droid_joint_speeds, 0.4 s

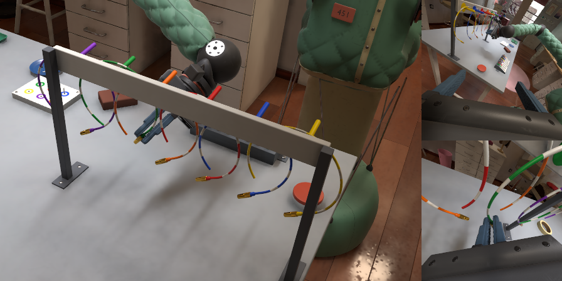R joints 107 46 -110 109 -144 80 54, 909 -265 928, 81 -35 -47, 0 -80 60, 8. L joints 40 50 -8 112 -65 79 -22, 698 307 1022, 18 -91 -37, -95 -25 18, 110. Torso joints 458. Camera 1531 101 1494, -73 -27 -62, -40 91 8

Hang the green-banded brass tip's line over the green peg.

[0.01, 0.00, -0.05, -0.01, -0.01, -0.03, 0.03, 0.73, 0.00, 0.00, 0.00, 0.00, 0.00, 0.00, 0.00, 0.00, -0.001]
